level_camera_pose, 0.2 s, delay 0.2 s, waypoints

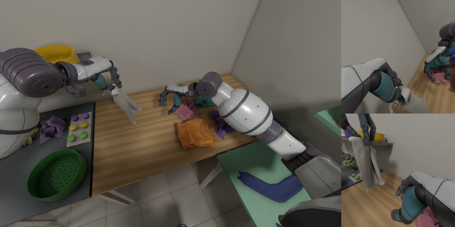R -21 514 455, -41 90 -18, -58 -10 81, 43, tips 21 26 154, 30 90 154, 6 90 155. L -224 347 424, 12 94 32, -36 35 -87, 0, tips 21 -48 153, 31 -66 156, 6 -69 152. Base. Head -7 51. Camera 694, 0 78 63, 100 0 0
R495628364459590482442490581043t500500500i500500500m500500500 L444587356512594532464535413000t500500500i500500500m500500500 B500500500 E500500

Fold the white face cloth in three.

R495628364460590482442491581044 L444586356512594533465535413000t506466484i496529487m500504498
